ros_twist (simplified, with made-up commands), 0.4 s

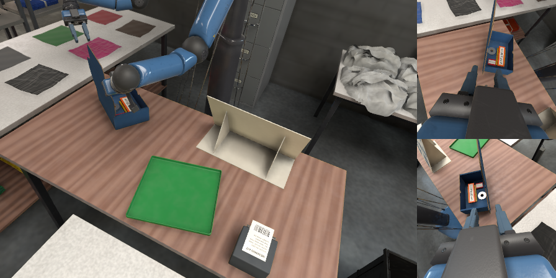R 580 -186 283, -1 74 -67, 100 1 0, 40. L 574 243 282, 1 -74 -67, -100 -2 0, 40. Base. Camera 760 1061 863, -45 -55 -70, -84 52 12

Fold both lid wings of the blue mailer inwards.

right_twist: {linear: {x: 0.000, y: 0.000, z: -0.089}, angular: {x: 0.00, y: 0.00, z: 0.00}}
right_gripper: {position: 0.040}
left_twist: {linear: {x: 0.000, y: 0.000, z: -0.088}, angular: {x: 0.00, y: 0.00, z: 0.00}}
left_gripper: {position: 0.040}
cmd_vel: {linear: {x: 0.000, y: 0.000}, angular: {z: 0.000}}
